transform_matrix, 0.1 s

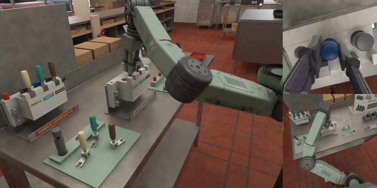R 755 94 177, 21 -3 -98, -13 -99 1, 26. Base. Camera 236 731 481, 53 -71 -47, -81 -58 -3
matrix: 0.969 -0.134 0.207 0.755 -0.130 -0.991 -0.033 0.094 0.210 0.005 -0.978 0.177; gripper: 0.026
base: 0.000 0.000 0.000

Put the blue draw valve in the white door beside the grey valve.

matrix: 0.969 -0.134 0.207 0.755 -0.130 -0.991 -0.034 0.094 0.210 0.006 -0.978 0.172; gripper: 0.013
